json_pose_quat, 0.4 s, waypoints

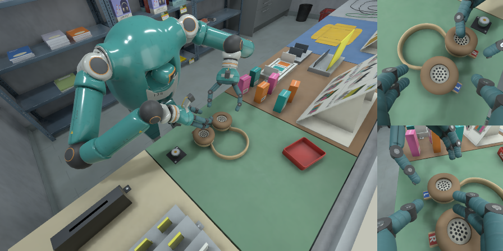R 438 -26 101, 15 80 -58, 98 -20 -1, 45, tips 0 -35 145, 12 27 146, -12 27 146. L 453 73 102, 30 -54 -79, -87 -49 1, 98, tips 0 58 146, 12 -57 147, -12 -57 147. Base. Camera 775 -363 578, -54 41 -74, 68 73 -10
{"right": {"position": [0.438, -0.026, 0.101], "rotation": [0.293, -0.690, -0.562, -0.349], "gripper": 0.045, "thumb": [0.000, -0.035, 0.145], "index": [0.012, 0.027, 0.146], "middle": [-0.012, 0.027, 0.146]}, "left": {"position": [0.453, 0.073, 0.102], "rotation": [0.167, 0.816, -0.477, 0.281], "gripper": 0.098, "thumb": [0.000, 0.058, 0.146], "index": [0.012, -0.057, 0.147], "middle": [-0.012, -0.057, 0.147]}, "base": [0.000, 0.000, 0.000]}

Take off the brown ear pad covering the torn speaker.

{"right": {"rotation": [0.294, -0.689, -0.562, -0.350], "gripper": 0.038, "thumb": [0.000, -0.029, 0.145], "index": [0.012, 0.025, 0.146], "middle": [-0.012, 0.025, 0.146]}, "left": {"position": [0.459, 0.061, 0.091], "rotation": [0.157, 0.818, -0.485, 0.266], "index": [0.012, -0.056, 0.147], "middle": [-0.012, -0.056, 0.147]}}
